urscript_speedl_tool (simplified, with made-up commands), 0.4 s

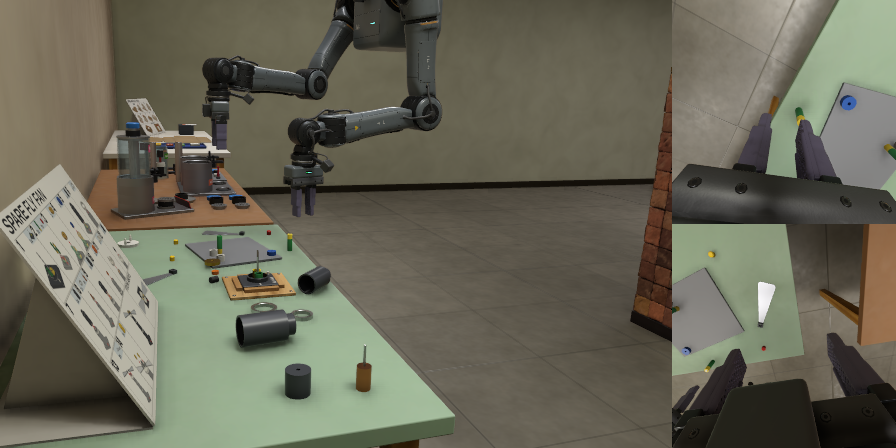R -337 178 1731, 0 100 0, -31 0 95, 94. L -77 329 1527, 0 100 0, -82 0 -57, 29. Base. Camera 438, 1 23 97, 100 -3 0

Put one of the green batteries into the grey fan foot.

right: speedl(in_tool([0.000, 0.000, 0.000, 0.00, 0.00, 0.00]), a=5)
right: rq_move(0)
left: speedl(in_tool([-0.036, 0.065, 0.068, -0.01, 0.00, 0.65]), a=5)
left: rq_move(174)
set_base([0.000, 0.000, 0.000])
